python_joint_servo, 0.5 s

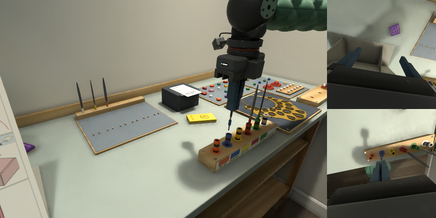R joints 87 58 -87 136 88 -91 79, 536 -197 153, 1 0 -100, 0 -100 0, 4. L joints 91 53 -82 97 91 -98 44, 818 333 238, 0 0 -100, 0 -100 0, 110. Torso joints 619. Base. Camera 297 182 349, 73 -52 -45, -58 -81 -1
right.servo_j([1.515, 1.006, -1.515, 2.382, 1.543, -1.594, 1.376])
right.gripper.move(0.004)
left.servo_j([1.586, 0.918, -1.433, 1.686, 1.592, -1.713, 0.771])
left.gripper.move(0.110)
torso.move(0.619)
base.move(0.000, 0.000, 0.000)

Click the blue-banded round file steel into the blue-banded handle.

right.servo_j([1.505, 1.006, -1.520, 2.387, 1.532, -1.590, 1.381])
right.gripper.move(0.000)
left.servo_j([1.586, 0.918, -1.434, 1.687, 1.592, -1.713, 0.771])
